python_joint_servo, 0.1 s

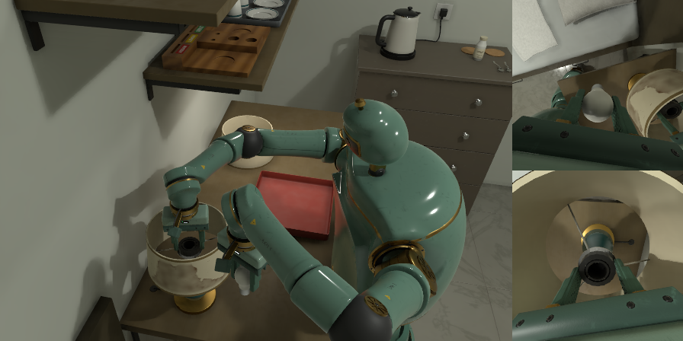R joints 108 2 -83 63 -130 123 107, 566 9 225, 0 0 -100, 100 2 0, 56. L joints 147 45 -111 112 160 -111 144, 427 203 325, 0 0 -100, 72 -69 0, 43. Torso joints 250. Base. Camera 450 787 1083, -6 -78 -62, -100 6 1
right.servo_j([1.884, 0.043, -1.449, 1.100, -2.272, 2.149, 1.876])
right.gripper.move(0.056)
left.servo_j([2.570, 0.786, -1.934, 1.954, 2.787, -1.941, 2.509])
left.gripper.move(0.043)
torso.move(0.250)
base.move(0.000, 0.000, 0.000)

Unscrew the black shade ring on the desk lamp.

right.servo_j([1.918, 0.048, -1.505, 1.107, -2.186, 2.099, 1.447])
right.gripper.move(0.040)
left.servo_j([2.571, 0.787, -1.934, 1.956, 2.788, -1.941, 2.510])
left.gripper.move(0.036)
